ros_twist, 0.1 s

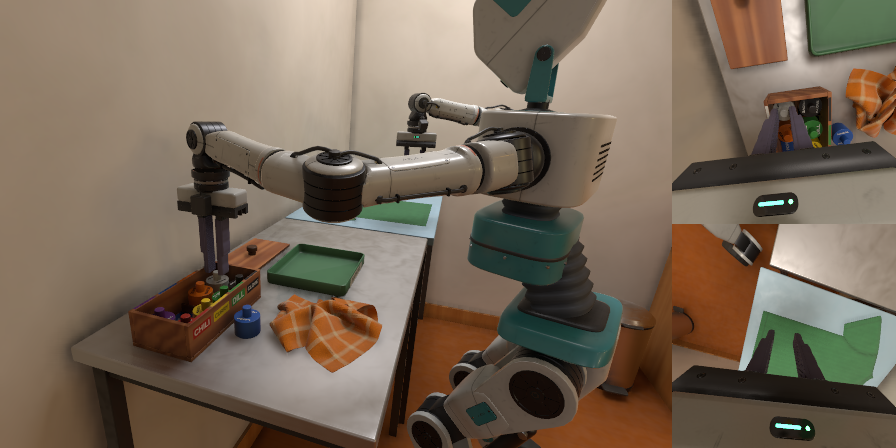R 476 -226 158, 0 0 -100, 84 54 0, 35. L 482 535 69, 0 0 -100, -92 -40 0, 20. Base. Camera -146 898 396, 62 -72 -31, -75 -66 4

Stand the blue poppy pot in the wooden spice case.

right_twist: {linear: {x: 0.000, y: 0.000, z: 0.000}, angular: {x: 0.00, y: 0.00, z: 0.00}}
right_gripper: {position: 0.035}
left_twist: {linear: {x: -0.098, y: 0.023, z: 0.148}, angular: {x: 0.00, y: 0.00, z: 0.00}}
left_gripper: {position: 0.023}
cmd_vel: {linear: {x: 0.000, y: 0.000}, angular: {z: 0.00}}
